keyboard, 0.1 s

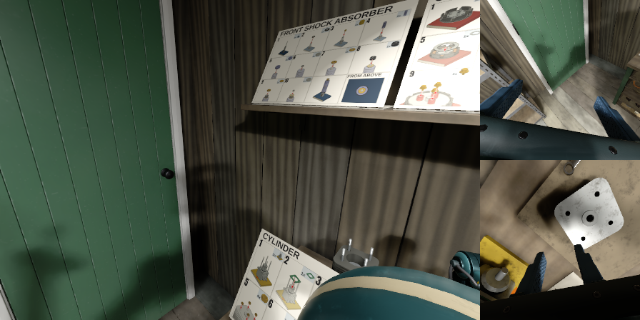R 513 567 376, 0 100 0, 22 0 -98, 44. L -468 195 -46, -20 53 83, 91 41 -5, 110. Base. Head -50 17. Camera 694, 0 29 96, 100 0 0

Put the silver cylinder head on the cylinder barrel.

R> d9 f11 s13 e2
